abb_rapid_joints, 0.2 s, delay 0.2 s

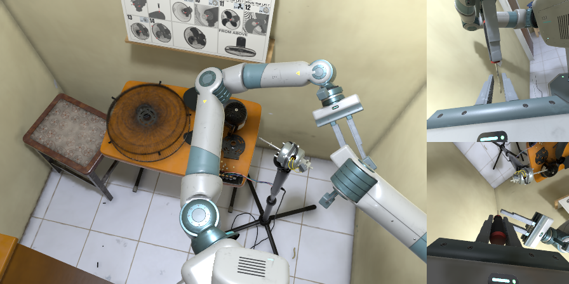R joints 123 6 -71 105 -87 97 -77, 489 120 1301, 54 20 -82, -5 98 20, 29. L joints 93 58 -70 102 -27 67 95, 526 146 1257, -17 -93 -33, -82 32 -47, 24. Torso joints 678. Base. Camera -14 -29 2259, 21 39 -90, 85 -52 -3
T_ROB_R: MoveAbsJ [123.0,6.0,-70.9,105.1,-87.2,97.1,-76.7], vmax, fine, tool0;
T_ROB_R: g_MoveTo 28.8;
T_ROB_L: MoveAbsJ [92.9,57.6,-69.8,101.9,-27.3,67.2,94.9], vmax, fine, tool0;
T_ROB_L: g_MoveTo 24.2;
Set_torso [678.2];
Set_base [0.0,0.0,0.0];

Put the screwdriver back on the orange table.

T_ROB_R: g_MoveTo 19.1;
T_ROB_L: MoveAbsJ [92.6,57.2,-69.9,102.8,-27.7,66.1,94.8], vmax, fine, tool0;
